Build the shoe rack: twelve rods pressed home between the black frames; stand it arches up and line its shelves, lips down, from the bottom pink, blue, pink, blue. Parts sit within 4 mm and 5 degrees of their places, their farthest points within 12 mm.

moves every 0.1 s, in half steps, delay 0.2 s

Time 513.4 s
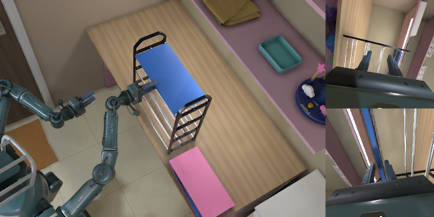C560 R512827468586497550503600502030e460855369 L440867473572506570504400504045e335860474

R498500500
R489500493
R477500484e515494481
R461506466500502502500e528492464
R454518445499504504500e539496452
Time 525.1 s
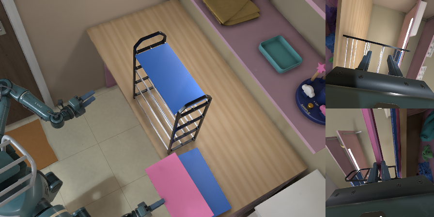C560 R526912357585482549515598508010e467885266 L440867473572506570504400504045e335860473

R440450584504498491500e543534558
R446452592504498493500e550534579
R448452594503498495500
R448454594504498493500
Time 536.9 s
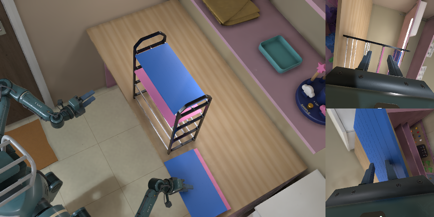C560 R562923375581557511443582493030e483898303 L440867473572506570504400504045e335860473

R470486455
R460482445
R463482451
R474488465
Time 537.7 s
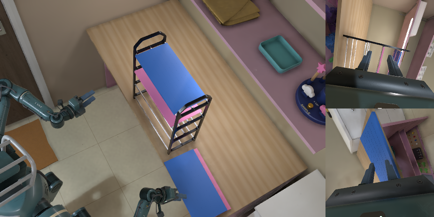C560 R552918362581558510443582493030e479894287 L440867473572506570504400504045e335860473

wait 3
R500504502500498494500
R497510505501496486500
R494522509504494476500
R491530512506490467500
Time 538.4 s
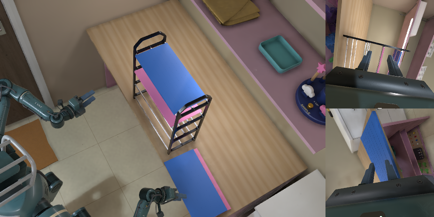C560 R552918363583554512447584493030e478894286 L440867473572506570504400504045e335860473

R485536517509486457500
R481540520511484449500
R480540522511482447500
R484536523510482451500
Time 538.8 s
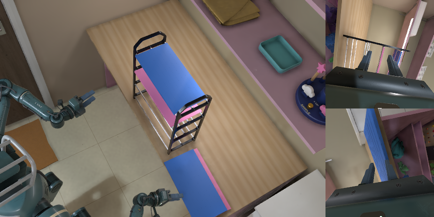C560 R549926366594526522474596495030e476899283 L440867473572506569504400504045e335860473

R505520522510478461500e496526509
R523508522509476473500e500512508
R527500517506480485500
R517500513504486493500
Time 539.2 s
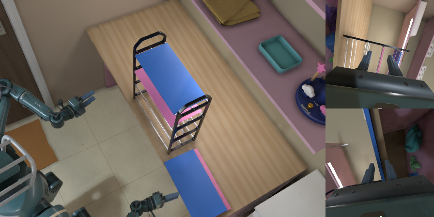C560 R549931371593497538503600501030e474905284 L440867473572506570504400504045e335860473

R509498504
R504500501500498498500
hold
hold
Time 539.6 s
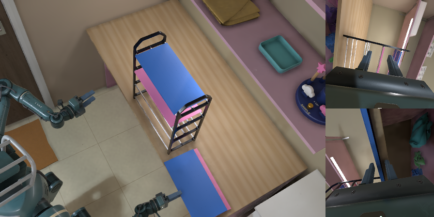C560 R551931372590494544506600502030e474905284 L440867473572506570504400504045e335860473

R504498501500500500470
hold
hold
hold
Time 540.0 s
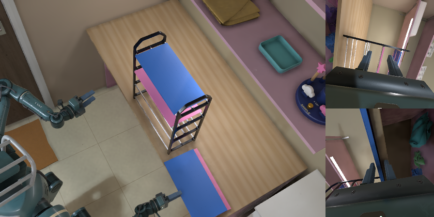C560 R551932372589494544505600502022e474905284 L440867473572506570504400504045e335860473

hold
hold
hold
hold
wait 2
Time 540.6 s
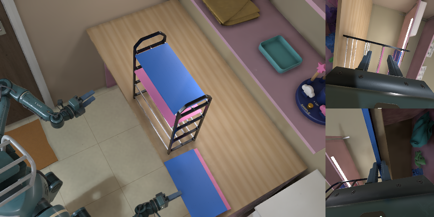C560 R552930372589493544506600503010e474905284 L440867473572506570504400504045e335860473

R502502500
R499492498500502498500
R489482493503500495500
R464468479504498493500
R438464466504496493500
R419466453503496495500
R405472449503494495500
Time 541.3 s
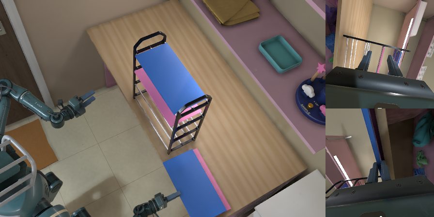C560 R546926369589490545509600504010e473901278 L440867473572506570504400504045e335860473

R397474458501494496500
R395472476501494496500
R398468512503496495500
R408466547503496495500
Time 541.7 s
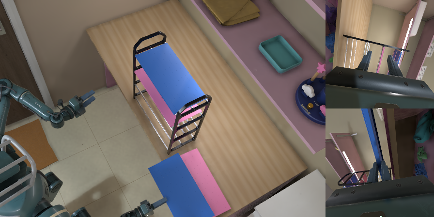C560 R527921360587488548511599506010e468890268 L440867473572506570504400504045e335860473

R423468576503498495500
R436468591e526574560
R443470597503498495500e528578579
R444470599
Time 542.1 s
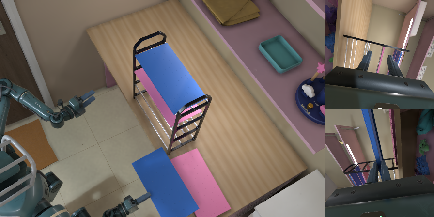C560 R508914370586484549514599508010e471900275 L440867473572506570504400504045e335860473

R444472599503498495500
R444470599503500495500
R445470597501500494500
R445470597501498494500e499544619
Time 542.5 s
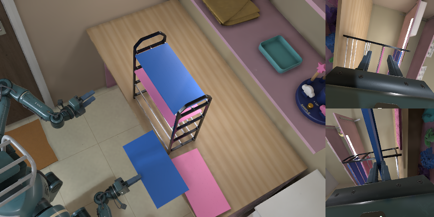C560 R497908391585481549516598510010e474916296 L440867473572506570504400504045e335860473

R445470597503498495500e492534622
R445470597e484526622
R445470597503500497500e478518620
R445470597503498495500
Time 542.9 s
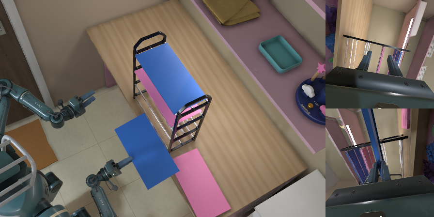C560 R485902412585477548520597512010e473925322 L440867473572506570504400504045e336860473

R448474590
R453474579501498496500
R461478566
R473480557
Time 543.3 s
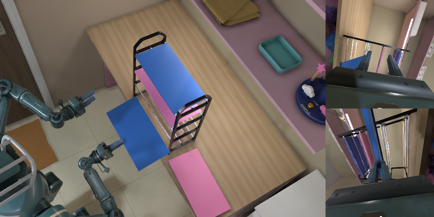C560 R475896429584475548522597513010e468926340 L440867473572506570504400504045e336860473

R500486548e490482541
R528490544e500478525
R555492545500500502500e507478514
R571490545497500505500e509474513
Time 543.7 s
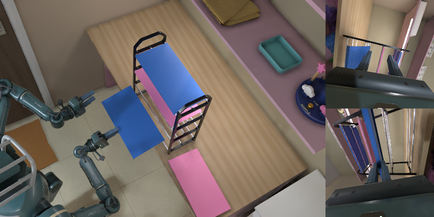C560 R471892443584474548523597513010e463923354 L440867473572506570504400504045e335860473

R583490546496500509500e511470515
R587488547496500509500e510468517
R583490546496500509500e505470522
R578494544496500507500e503470521
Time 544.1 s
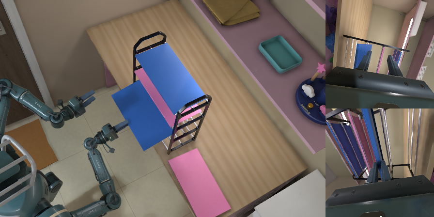C560 R486890453585479549518598510010e465917357 L440867473572506570504400504045e335860473

R572498541497500505500e500470523
R567500537499500506500
R553500528499500504500
R534502519500498502500
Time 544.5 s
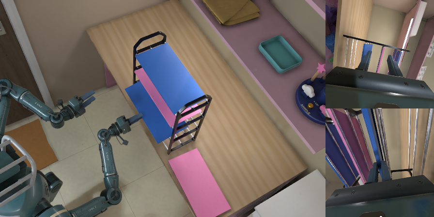C560 R502889462586485549513599507010e465910363 L440867473572506570504400504045e335860473

R516502508
R505500503500500500500
R500498500
hold
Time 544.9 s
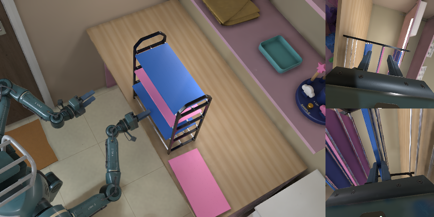C560 R509890466586487550511599507010e464909364 L440867473572506570504400504045e335860473

hold
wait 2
R500504500
R501510502
R505512505
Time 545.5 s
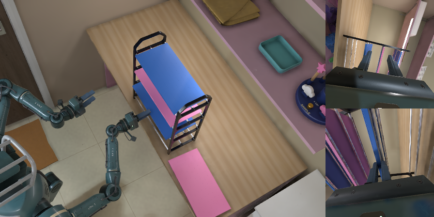C560 R509890466586487550511599507010e464909364 L440867473572506570504400504045e335860473

R509510506500498500500
R512506509
R516502508500500502500
R513502507497500505500
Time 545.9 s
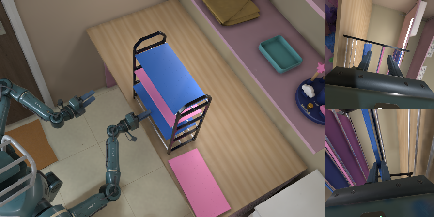C560 R510892467585487550511599507010e463909365 L440867473572506570504400504045e335860473

R509502504496500509500
R505502503493500511500
R501500502494500509500
hold
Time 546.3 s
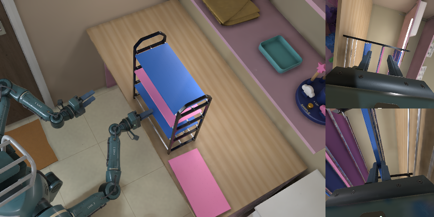C560 R512892468586491551507600505010e463907366 L440867473572506570504400504045e335860473

R500500500
hold
hold
R500502500500498502520
hold
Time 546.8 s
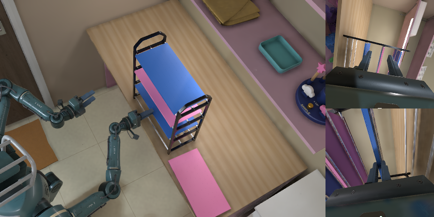C560 R512892468586496550503600502010e463907367 L440867473572506570504400504045e335860473

R500500500500500500500
hold
hold
hold
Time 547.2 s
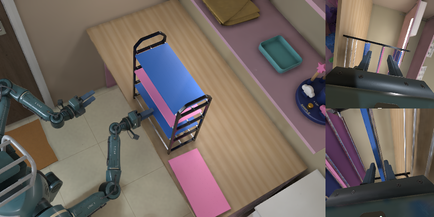C560 R512892468586497551502600502030e463907366 L440867473572506570504400504045e335860473

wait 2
R495500497
R484500492
R469502476
R454504451500502502500
R469510428496506507500e525526449
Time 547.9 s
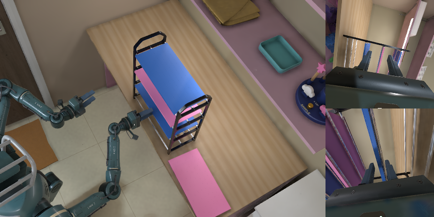C560 R510892467586497551502600502030e464909364 L440867473572506570504400504045e335860473

R508516409495508513500
R542520399494510517500
R553522394493512519500
R553522394493514519500
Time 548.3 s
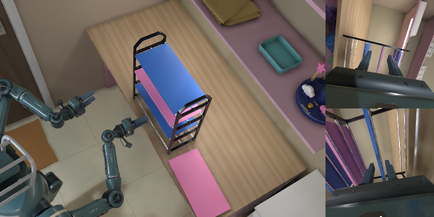C560 R506894454588502548497600500030e468913356 L440867473572506569504400504045e335860473

R553524396494514517500
R555522396494512517500
R555524396493512519500e522496421
R556524399495512519500e519490422
